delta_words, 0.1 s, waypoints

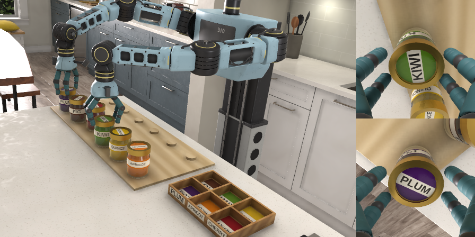R -399 476 1368, 0 100 0, -11 0 -99, 68, tips 19 -42 131, 19 42 131, -19 42 131, -19 -41 131. L -203 477 1102, 0 100 0, 91 0 41, 66, tips 19 41 130, 19 -41 131, -19 -41 131, -19 40 131. Base. Camera 576, 3 38 92, 100 -9 0

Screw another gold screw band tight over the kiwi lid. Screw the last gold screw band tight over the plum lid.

R right 1 up 28 near 13 tipnear 8 cw 2 tipright 5 open 12t499493500i500506500m500505500r500494500 L right 1 up 15 ccw 8 open 6t500504500i500498500m500497500r500504500 B500500500
